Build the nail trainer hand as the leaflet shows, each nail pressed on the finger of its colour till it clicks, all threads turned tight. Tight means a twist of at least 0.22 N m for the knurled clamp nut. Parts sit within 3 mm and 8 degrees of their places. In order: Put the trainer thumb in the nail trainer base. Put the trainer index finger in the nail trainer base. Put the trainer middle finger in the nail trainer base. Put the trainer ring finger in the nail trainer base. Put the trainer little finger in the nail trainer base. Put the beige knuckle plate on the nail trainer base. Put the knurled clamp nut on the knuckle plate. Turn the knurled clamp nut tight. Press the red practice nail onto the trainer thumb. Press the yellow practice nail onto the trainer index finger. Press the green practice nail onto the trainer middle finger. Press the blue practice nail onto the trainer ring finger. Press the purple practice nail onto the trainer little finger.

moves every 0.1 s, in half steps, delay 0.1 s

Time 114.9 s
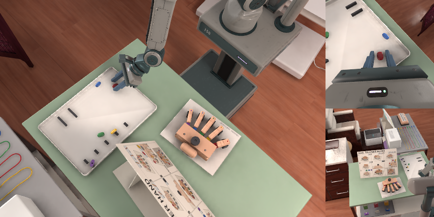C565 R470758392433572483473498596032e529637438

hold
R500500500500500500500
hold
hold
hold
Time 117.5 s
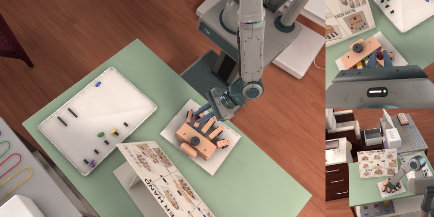C565 R552741350434572478467498594019e568626407

R604498445e537528452
R601500447500498500500e535532454
R591504452
R571512465
R545516476
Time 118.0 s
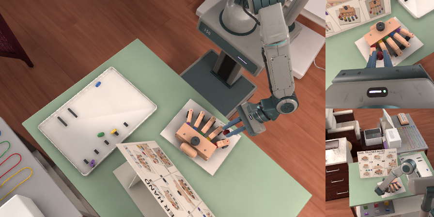C565 R577740337434572477465498594019e578633396

R519516488
R506512495
hold
R500504500
hold
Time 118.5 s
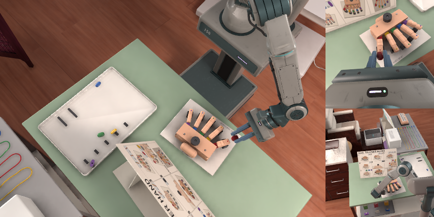C565 R584743334434572477465498594019e582637391

hold
hold
R488502497
R475506494
R468508491499502498500
R471508492
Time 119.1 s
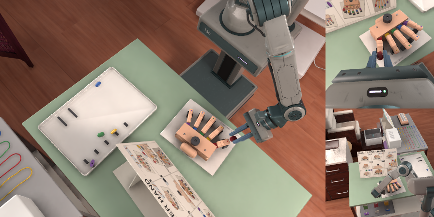C565 R581744333434572477465498594019e581637391

R484508495
R493510498
R500512500
R500512500
R500512500
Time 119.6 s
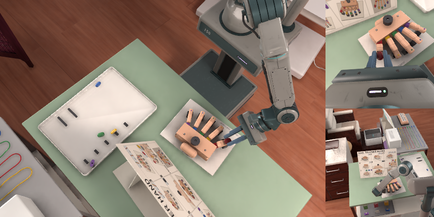C565 R578747332434572477466499594019e579638390

R500514500
R500518500
R498520501
R498520501
hold
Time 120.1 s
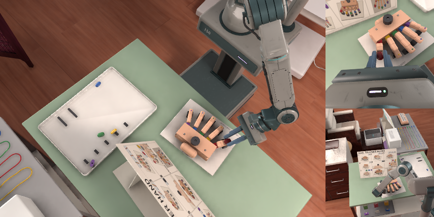C565 R578747332433571476466500594020e579639390

hold
hold
R498510501
R498502501
R498496501
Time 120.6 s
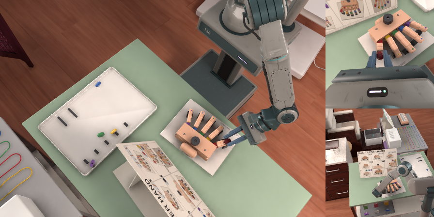C565 R578748332434571476466500594020e579639390

R498492501
R500492500
R500494500
hold
hold
R500494500500500500510
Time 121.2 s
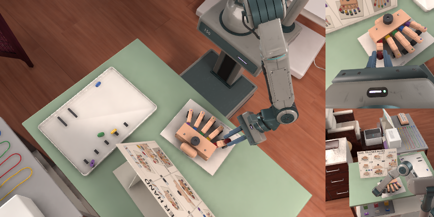C565 R578747332435572477466499594020e579639390

R500494500500500500505
hold
hold
hold
hold
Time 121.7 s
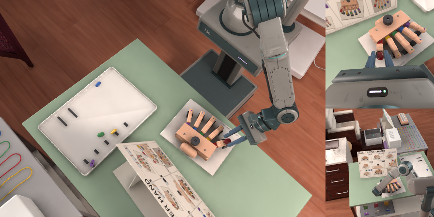C565 R578746332435572477466499594025e579638391

hold
R497478502
R492458509500502500500
R468456534500508497500
R440474560502516493500e463460548
R419490578502524489500e451464554
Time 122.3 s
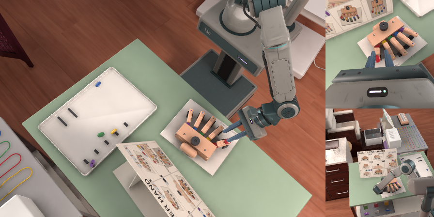C565 R574740336435573480469499595025e578633395

R413500585502528486500
R413504585504532485500
R410504580502534483500
R408502574501536482500
R406502568501536482500
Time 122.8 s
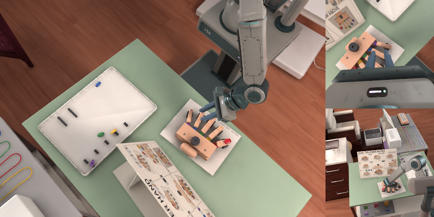C565 R552740356442581497494499600025e566625409

R405502556500538483500
R402504546497538482500e444504545
R401502531497536482500
R400502523497536482500
R398502504494536482500
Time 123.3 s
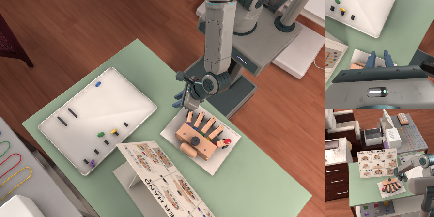C565 R528740368457589512526499597025e553624421

R397504489492538483500
R398504471491536484500
R402504456491536484500
R405502443490536487500
R407502435490534487500
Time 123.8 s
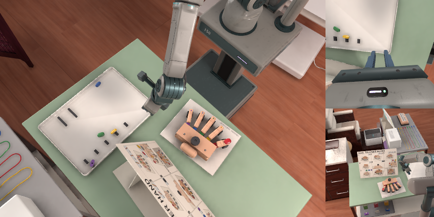C565 R504741362476595517555499584025e539635423

R407502429489532488500
R407504429490528490500
R411514434490524493500
R420524440492518496500
R446536461494510499500
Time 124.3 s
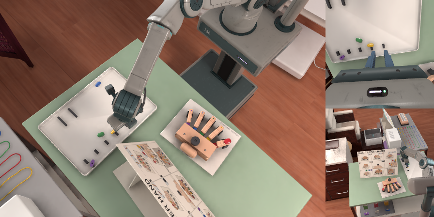C565 R481743345489598514574498567025e529658412

R472538479498504501500
R490528493
R498514497
R500508497
R500504500
